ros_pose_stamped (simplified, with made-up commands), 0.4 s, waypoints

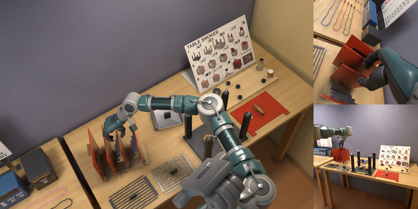R 649 71 249, 0 1 -100, 32 95 1, 29, tips 15 24 124, 23 68 125, 6 68 125, -10 41 65, -21 39 59. Base. Camera -116 217 1477, 53 -26 -81, -54 -84 -9
pose: {position: {x: 0.6492, y: 0.0706, z: 0.2488}, orientation: {x: -0.165, y: -0.986, z: -0.003, w: 0.001}}
gripper: {position: 0.0295}
thumb: {thumb_x: 0.0154, thumb_y: 0.0238, thumb_z: 0.1243}
index: {index_x: 0.0234, index_y: 0.0684, index_z: 0.1252}
middle: {middle_x: 0.0060, middle_y: 0.0681, middle_z: 0.1251}
ring: {ring_x: -0.0096, ring_y: 0.0407, ring_z: 0.0654}
little: {little_x: -0.0209, little_y: 0.0387, little_z: 0.0592}
base: {forward: 0.0000, left: 0.0000, turn_left: 0.000}

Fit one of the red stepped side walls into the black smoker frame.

pose: {position: {x: 0.6510, y: 0.0686, z: 0.2433}, orientation: {x: -0.165, y: -0.986, z: -0.003, w: 0.001}}
gripper: {position: 0.0294}
thumb: {thumb_x: 0.0153, thumb_y: 0.0245, thumb_z: 0.1246}
index: {index_x: 0.0234, index_y: 0.0683, index_z: 0.1252}
middle: {middle_x: 0.0060, middle_y: 0.0696, middle_z: 0.1245}
ring: {ring_x: -0.0097, ring_y: 0.0408, ring_z: 0.0651}
little: {little_x: -0.0205, little_y: 0.0389, little_z: 0.0586}
base: {forward: 0.0000, left: -0.0001, turn_left: 0.000}
